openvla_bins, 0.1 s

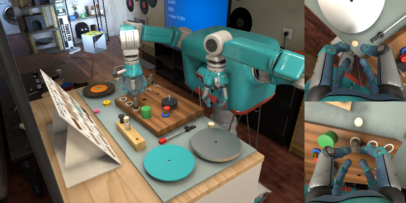R -73 -39 1008, 5 88 48, -5 -48 88, 27, tips 0 -20 123, 20 0 123, 0 20 123, -20 0 123. L 217 2 880, 5 87 49, -81 33 -49, 31, tips 0 23 123, 22 0 123, 0 -22 123, -23 0 123. Base. Camera 584, -6 -87 -49

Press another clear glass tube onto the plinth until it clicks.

128 126 127 128 128 128 56 128 128 128 128 128 128 128 128 128 128 128 128 128 128 128 128 128 128 65 128 128 128 128 128 128 128 128 128 128 128 128 128 128 128
